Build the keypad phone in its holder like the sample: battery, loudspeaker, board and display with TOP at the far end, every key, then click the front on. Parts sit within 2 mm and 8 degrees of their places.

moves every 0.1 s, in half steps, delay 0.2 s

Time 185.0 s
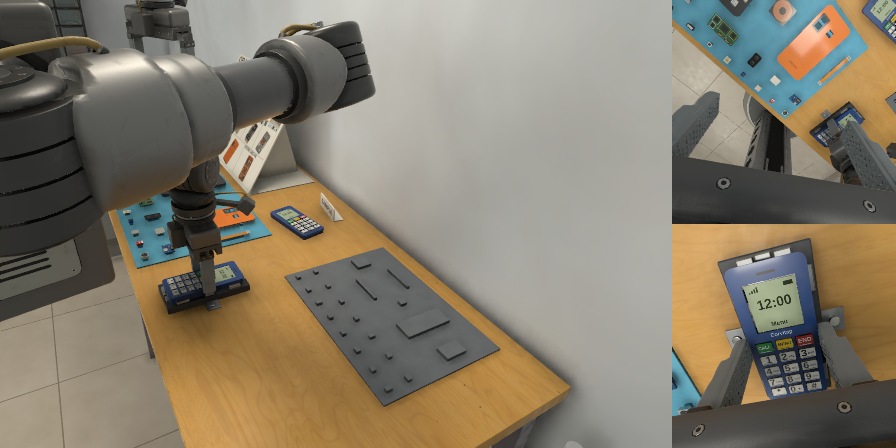C531 R449628409500600501551501414059e502531395 L424556466500600500589500455110e367473489

R501512498500500500500
R501516498
R501518498
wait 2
R500510500
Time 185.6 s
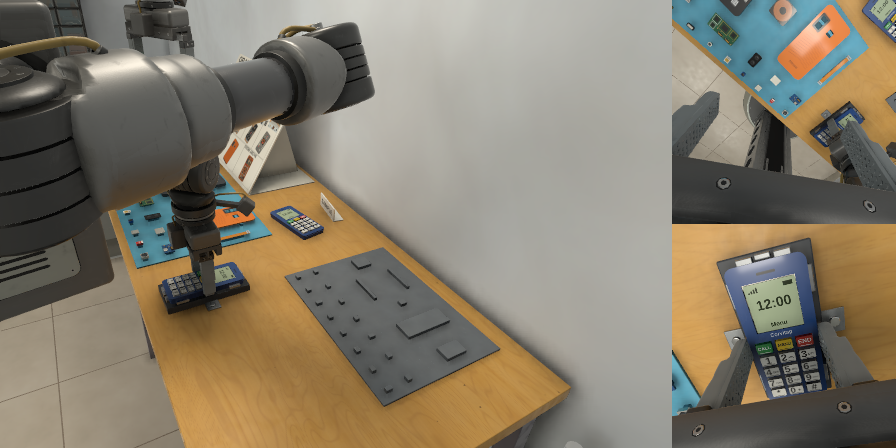C531 R449628409500600501551501414059e502532395 L424556466500600500589500455110e367473489

R500504500
R500500500
R500496500
hold
hold
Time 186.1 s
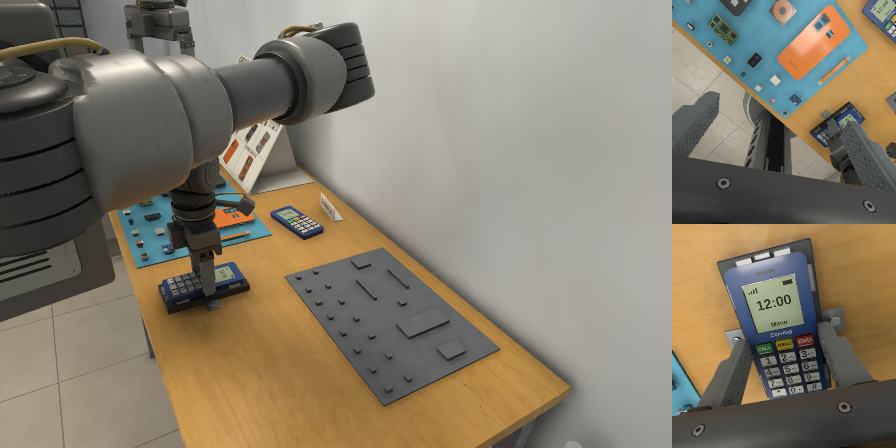C531 R449628409500600501551501414059e502532395 L424556466500600500589500455110e367473489

hold
R501500498
R501502498500500500510
R500502500500500500508
R500502500
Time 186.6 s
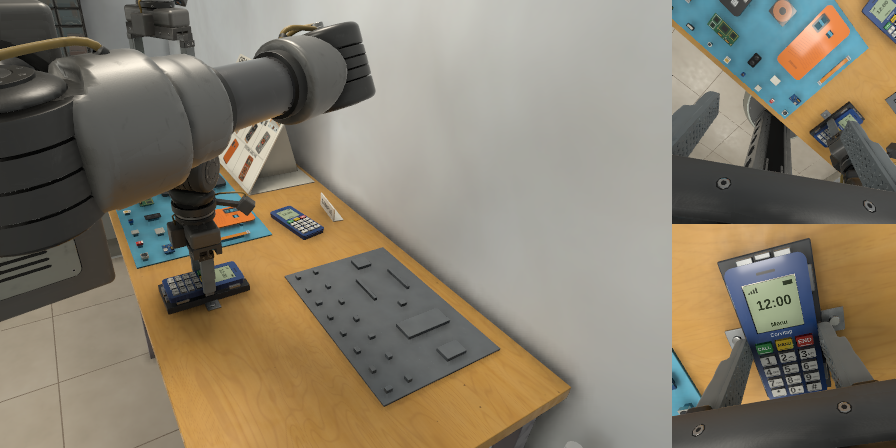C531 R449628409500600501551501414059e502531395 L424556466500600500589500455110e367473489

hold
R499500497500500500503
R498492499
R500482500500500500520
R507464504
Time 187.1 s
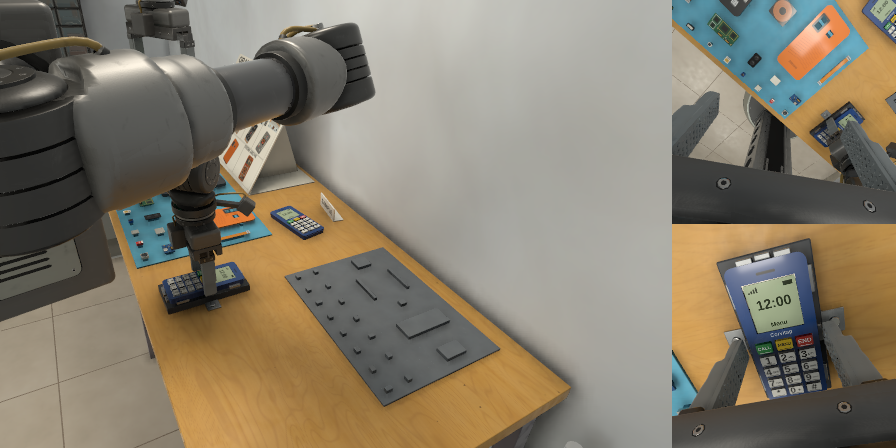C531 R450628409500600501551501414067e502532395 L424556466500600500589500455110e367473489

R514448507
R519430512
R519424512
R515430510
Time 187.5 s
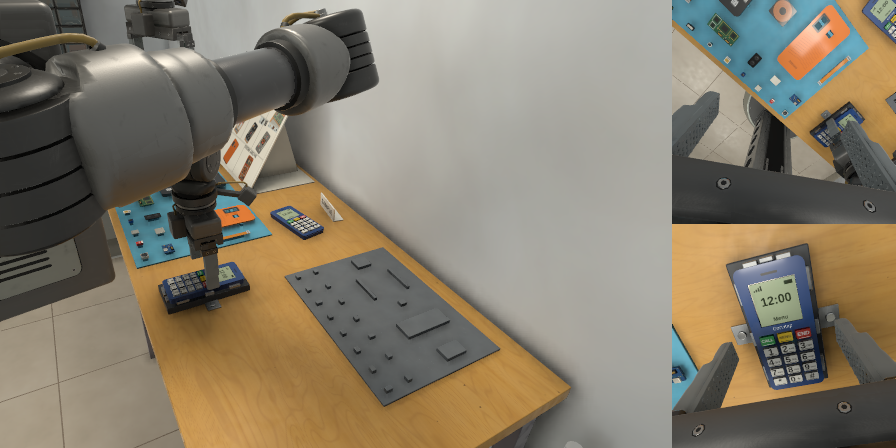C531 R451622409500600501551501414087e503526394 L424556466500600500589500455110e367473489

R511446505
R505468503
hold
hold
